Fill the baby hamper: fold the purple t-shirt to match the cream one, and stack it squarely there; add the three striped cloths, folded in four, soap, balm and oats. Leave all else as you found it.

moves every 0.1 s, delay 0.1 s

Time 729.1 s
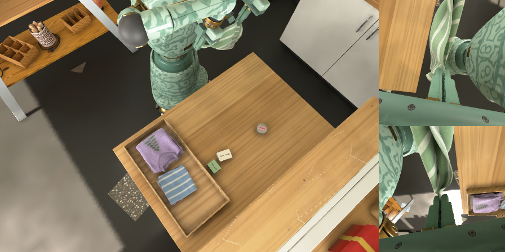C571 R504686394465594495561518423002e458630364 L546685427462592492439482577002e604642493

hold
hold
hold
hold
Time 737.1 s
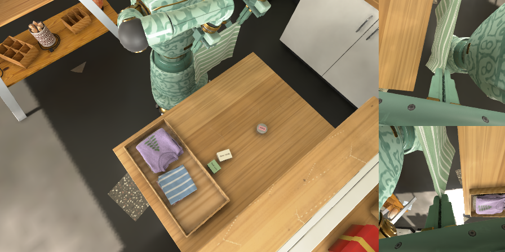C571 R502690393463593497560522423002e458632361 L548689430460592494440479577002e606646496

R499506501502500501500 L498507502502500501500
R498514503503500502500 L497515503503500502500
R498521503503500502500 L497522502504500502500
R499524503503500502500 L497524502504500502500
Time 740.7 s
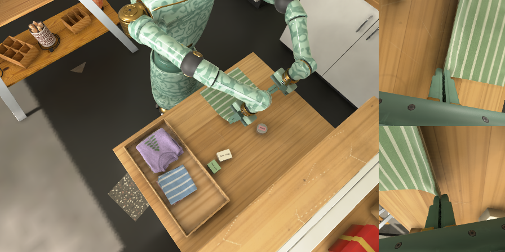C571 R545747339464593495561519423002e500679371 L591747375462592493439480577002e597678448

R509499490493500494500e493499494 L508499490493500494500
hold
hold
hold
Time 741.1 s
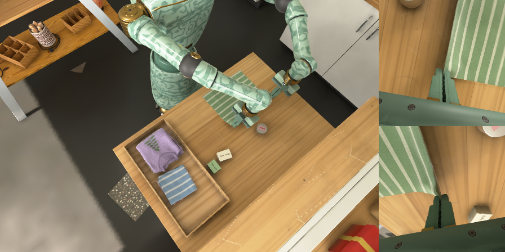C571 R548748335471595488561509422002e498679369 L594747371468594486439491578002e597678449

hold
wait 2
R497492505499500499500 L497492505498500499500
R494484509497500498500 L494483509497500498500
R490478513497500498500 L491478513497500498500
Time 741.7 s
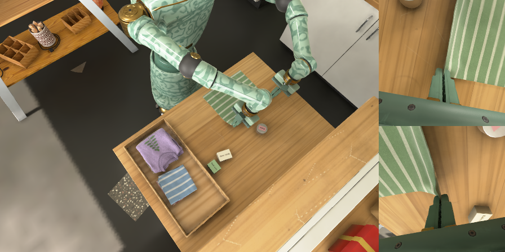C571 R548747336471595487562508422002e497678368 L593746372469594485438492578002e599677450

R489478516497500498500 L489478515497500498500
R488481517497500498500 L488481516496500498500e511481523
R486484518496500497500 L486484517495500497500
R484487519496500496500 L484487519495500497500
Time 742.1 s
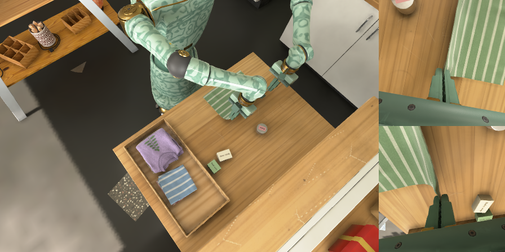C571 R544738342475595482562502422002e488666361 L589737378473594480438499578002e604669460

R483489520496500496500 L484489520496500497500
R484491520495501497500 L484491519496501497500
R484494520495501497500 L484494519495501497500
R485498519495500496500 L485498519495500496500
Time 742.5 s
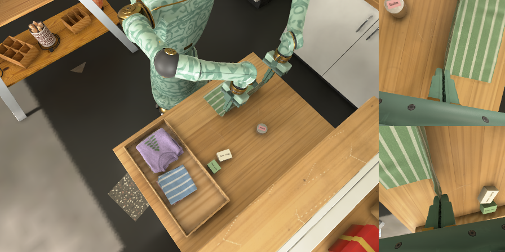C571 R537733350480595475562492422002e479659357 L583733386478594473438508578002e607664470

R486502518495500496500 L486502518494500496500
R486504517494500496500 L486504517494500495500
R487506517494500495500 L486507517494500495500
R487509517494500495500 L486508517494500496500
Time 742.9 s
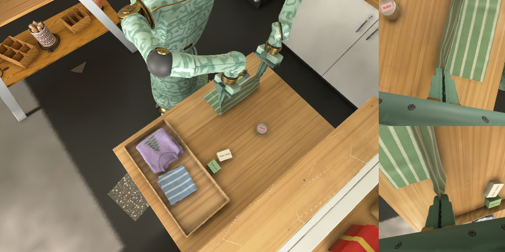C571 R531734357486593467561482423002e474656355 L577733393484592465439519577002e610662479

R487511516495500496500 L486510517494500496500e502501510
R486516517495500497500 L486516518495500496500e502503507
R485520518496500497500 L485520518496500497500
R486522517496500497500 L487521517497501497500
